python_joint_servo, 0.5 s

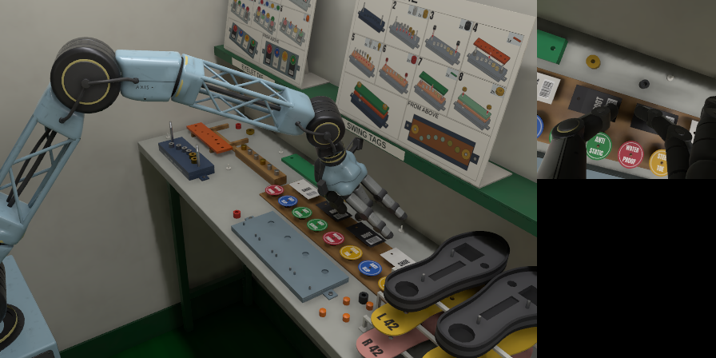R joints 12 31 -11 82 17 48 49, 856 -235 53, 37 0 -93, 19 -98 7, 26, tips 0 -26 175, 30 123 158, 0 24 178, -30 125 157. Torso joints 257. Base. Camera 68 -1015 783, 50 70 -51, 81 -58 -1
arm.servo_j([0.204, 0.546, -0.184, 1.437, 0.304, 0.833, 0.853])
arm.gripper.move(0.026)
arm.move_thumb(0.000, -0.026, 0.175)
arm.move_index(0.030, 0.123, 0.158)
arm.move_middle(0.000, 0.024, 0.178)
arm.move_ring(-0.030, 0.125, 0.157)
torso.move(0.257)
base.move(0.000, 0.000, 0.000)

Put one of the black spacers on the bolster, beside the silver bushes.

arm.servo_j([0.190, 0.694, -0.230, 1.203, 0.289, 0.929, 0.984])
arm.move_index(0.030, 0.125, 0.157)
arm.move_ring(-0.030, 0.125, 0.156)
